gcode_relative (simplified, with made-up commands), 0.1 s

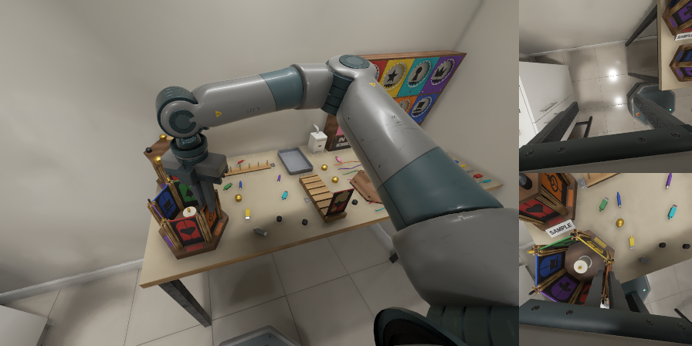R 466 27 133, 0 0 -100, -50 -87 0, 13. L 458 537 295, 0 0 -100, 0 -100 0, 128. Base. Head -16 42. Camera 135 -20 527, 71 -21 -67, -27 -96 0

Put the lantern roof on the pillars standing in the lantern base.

T1 G91 G1 X-0.3 Y-0.6 Z7.3
